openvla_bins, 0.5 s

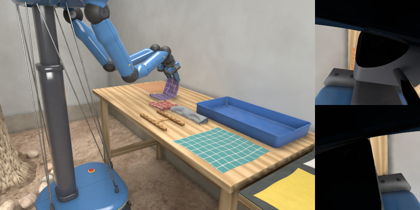R 138 -176 1592, 39 72 57, 74 -62 27, 3. L 83 -207 1667, 44 74 51, -73 63 -28, 4. Base. Camera 478, 1 -95 -32

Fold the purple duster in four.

112 138 126 130 135 128 15 116 140 129 135 135 128 16 128 128 128
